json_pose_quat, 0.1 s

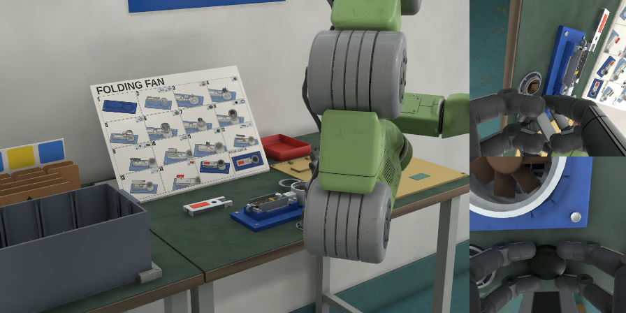R 352 -111 778, 0 0 -100, -21 -98 0, 19, tips 19 -18 130, 18 16 129, -18 14 129, -18 -16 129. L 324 6 859, 73 -23 -64, 67 6 74, 0, tips 0 0 147, 18 -11 108, -18 -11 108, -18 11 108. Base. Camera -369 913 1327, 68 -67 -31, -71 -70 -3
{"right": {"position": [0.352, -0.111, 0.778], "rotation": [0.001, -0.994, 0.107, 0.001], "gripper": 0.019, "thumb": [0.019, -0.018, 0.130], "index": [0.018, 0.016, 0.129], "middle": [-0.018, 0.014, 0.129], "ring": [-0.018, -0.016, 0.129]}, "left": {"position": [0.324, 0.006, 0.859], "rotation": [0.370, 0.653, 0.628, 0.203], "gripper": 0.000, "thumb": [0.000, 0.000, 0.147], "index": [0.018, -0.011, 0.108], "middle": [-0.018, -0.011, 0.108], "ring": [-0.018, 0.011, 0.108]}, "base": [0.000, 0.000, 0.000]}

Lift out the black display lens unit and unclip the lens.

{"right": {"position": [0.352, -0.111, 0.777], "rotation": [0.001, -0.994, 0.108, 0.000], "gripper": 0.004, "thumb": [0.019, -0.017, 0.130], "index": [0.018, 0.014, 0.129], "middle": [-0.018, 0.013, 0.129], "ring": [-0.018, -0.014, 0.128]}, "left": {"rotation": [0.370, 0.653, 0.629, 0.204], "thumb": [0.001, 0.000, 0.147]}}
